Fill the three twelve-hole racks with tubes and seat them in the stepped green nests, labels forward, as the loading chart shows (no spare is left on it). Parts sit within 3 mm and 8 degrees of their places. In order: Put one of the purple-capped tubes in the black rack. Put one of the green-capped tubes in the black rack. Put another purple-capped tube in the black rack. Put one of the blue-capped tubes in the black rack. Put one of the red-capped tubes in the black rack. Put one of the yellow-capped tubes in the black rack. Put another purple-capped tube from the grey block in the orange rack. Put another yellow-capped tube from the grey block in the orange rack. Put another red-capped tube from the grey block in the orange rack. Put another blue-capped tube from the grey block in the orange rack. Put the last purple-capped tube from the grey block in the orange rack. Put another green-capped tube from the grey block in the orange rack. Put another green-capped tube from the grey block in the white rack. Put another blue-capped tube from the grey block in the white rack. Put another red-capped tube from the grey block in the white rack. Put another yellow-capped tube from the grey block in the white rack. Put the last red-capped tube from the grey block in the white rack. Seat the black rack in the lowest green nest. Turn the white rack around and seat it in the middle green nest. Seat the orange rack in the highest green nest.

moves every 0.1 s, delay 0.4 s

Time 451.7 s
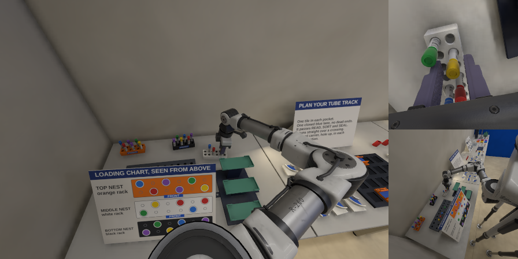C542 R540653367500600500500500400028e581575289

R475475490e496482502
R460488486e494488507
R449499482e492495512
R445502481e489496516
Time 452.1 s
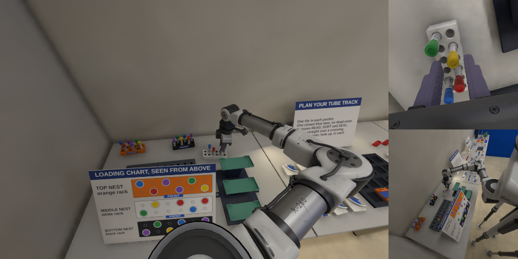C542 R538644367500600500500500400028e580569288

R444504479e487499519
R444504479e484499522
R444504480e481500525
R444504480e477498527
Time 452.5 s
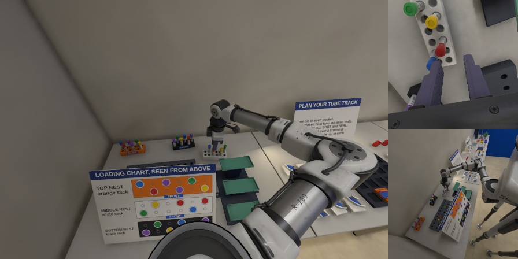C542 R519640360500600500500500400028e577566293

R444504479
R444504479499500500500
R444504479
R444504480e465501530
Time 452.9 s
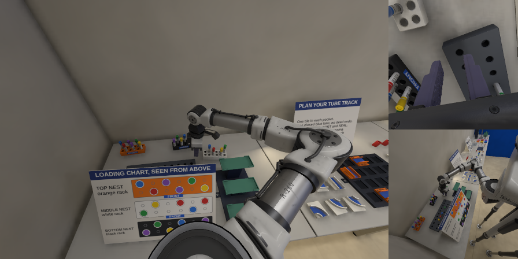C542 R498642352500600501500501400028e569565302

R444504480e461500529
R445504480e458502528
R450504481e459504524
R457503484e464503519
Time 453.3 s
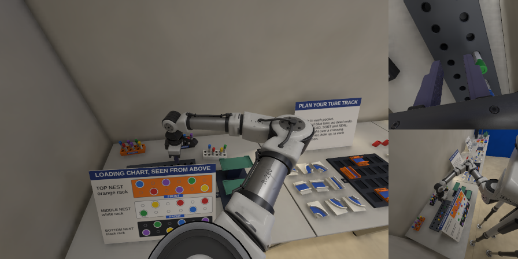C542 R475643344500600500500500400028e556566315

R468503488
R478502492
R489501496
hold
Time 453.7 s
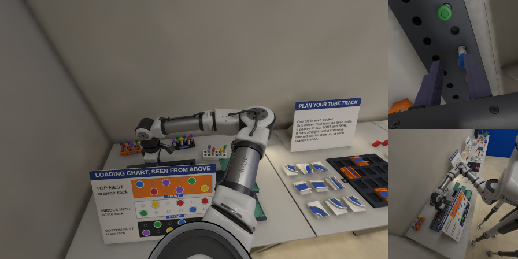C542 R452645335500600500500500400028e539567325

hold
hold
R501506501
R501512501
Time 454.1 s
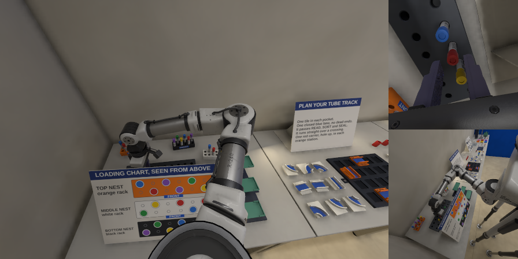C542 R446646333500600500500500400028e534568327

R501517501
R500518501
R500513500
R500507500
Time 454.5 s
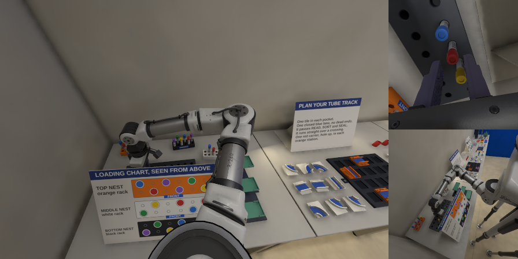C542 R446647333500600500500500400028e534569328

hold
R500501500
R500500500500501500483e498496500
hold
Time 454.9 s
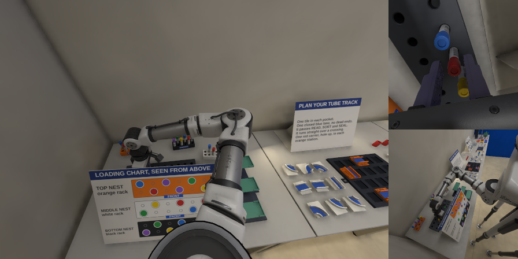C542 R446653333500600500500500400028e534573328

R500500500500500500500
R500500500
hold
hold
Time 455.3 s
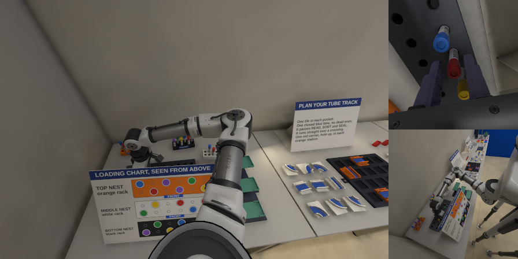C542 R446654333500600500499500400028e533572328

R500498500
R500491500
R500481500
R501469501
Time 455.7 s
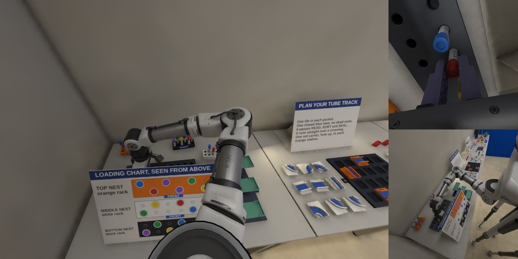C542 R446654333500600500500500400015e533572328

R502461503e506479494
R507465510e508480493
R511475519
R520489531
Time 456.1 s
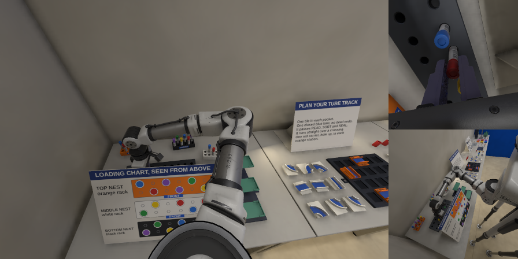C542 R446648333500600500500500400015e534569327

R527499540
R535505543e521506491
R538506541e521504490
R542506537e523504488
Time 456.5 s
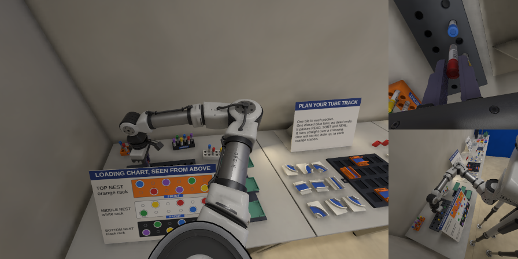C542 R451635341500600500500500400015e539564325

R545507533e524506487
R548507528e525505485
R551507523e526505483
R553506517e528505480
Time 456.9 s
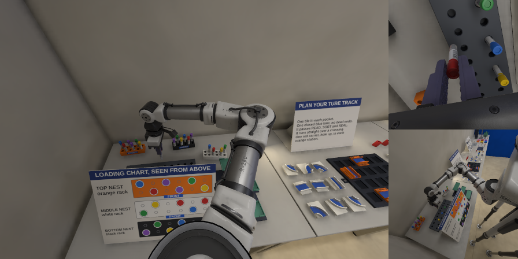C542 R466637358500600500499500400015e547566321

R554506511e529504477
R555506506e529503475
R554506502e528501473
R549505498e525501474
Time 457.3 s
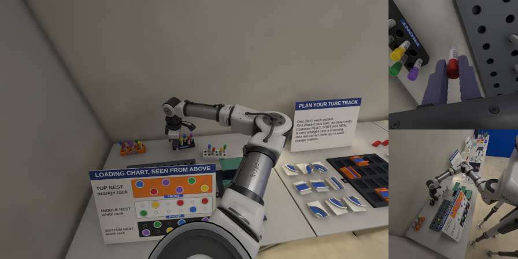C542 R487640367500600500500500400015e558569314

R541505496500500500500e521503477
R530504496e515500482
R520503497e510499487
R510501498e505499493
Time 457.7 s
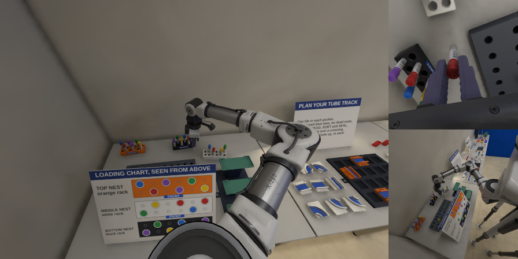C542 R509642369500600500499500400015e569570304

Re502501498
hold
hold
R500504501
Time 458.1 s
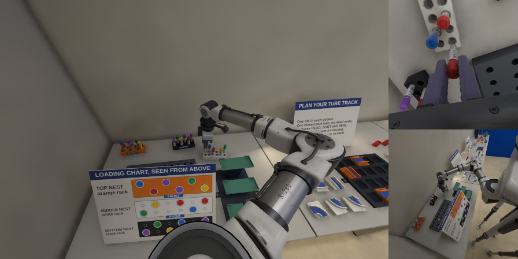C542 R518644367500600500500500400015e574570298

R499508502
R499514502
R499517501
R500518500501500500500
